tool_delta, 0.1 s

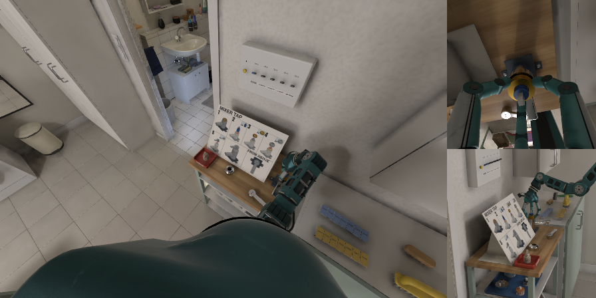R 321 725 378, -1 100 -1, 16 0 -99, 43, tips 0 -29 152, 25 15 151, -26 15 152. Base. Camera 1712, 0 80 60, 100 0 0

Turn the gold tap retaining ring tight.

R500500499500501551485t500511495i487493495m516491493 B500500500
